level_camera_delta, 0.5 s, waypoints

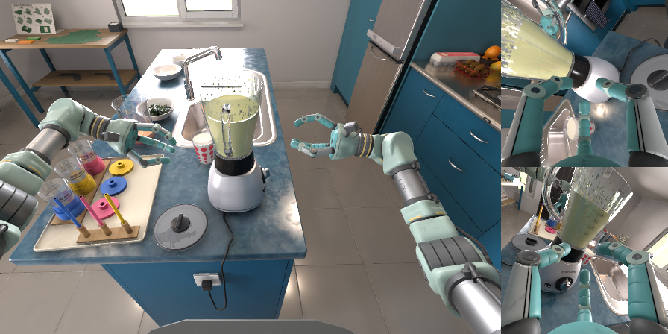R 126 381 522, -97 0 22, 22 0 97, 50, tips 0 -33 147, 29 16 146, -29 17 147. L -220 409 500, 91 40 -3, -20 38 -90, 40, tips 0 28 147, 25 -14 147, -24 -14 147. Base. Head 0 43. Camera 643, 0 69 73, 100 0 0

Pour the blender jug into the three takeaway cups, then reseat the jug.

R500499501500501500501t500499500i501501500m500500500 L495472530457467451501i500500500m500500500 B500500500
